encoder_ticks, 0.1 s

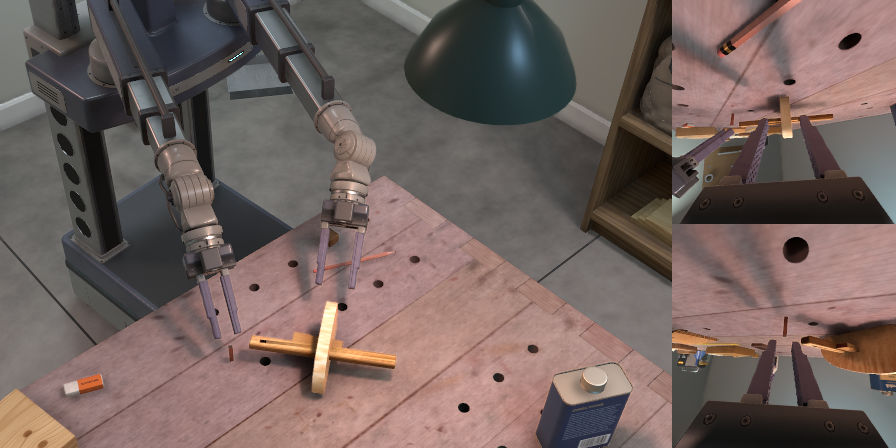R joints 26 88 75 -3 -36 4, 724 -511 59, 71 -39 -59, 48 88 0, 22. L joints -26 140 165 38 -45 -48, 789 -308 66, 45 -70 -56, 84 54 0, 46. Torso joints 570. Camera 1488 -1166 1268, -46 56 -69, 75 66 3
2347,88,75,2014,1640,2089,22,1750,140,165,2477,1538,1506,46,570

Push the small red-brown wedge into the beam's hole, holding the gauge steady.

2349,99,86,2022,1589,2079,19,1750,140,165,2477,1538,1506,46,570
